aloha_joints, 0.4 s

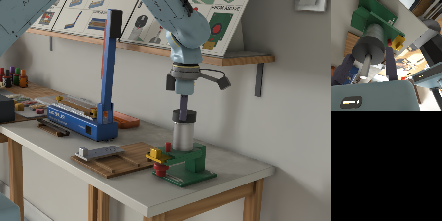R joints 17 39 17 92 -29 59 -145, 611 -60 169, 0 1 -100, -72 -70 -1, 71. Torso joints 515. Base. Camera -140 -811 425, 66 72 -23, 74 -67 5
[0.304, 0.685, 0.297, 1.607, -0.510, 1.030, -2.537, 0.99, 0.515, 0.000, 0.000, 0.000]

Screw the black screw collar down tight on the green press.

[0.363, 0.721, 0.384, 1.562, -0.593, 1.067, -2.874, 0.76, 0.515, 0.000, 0.000, 0.000]
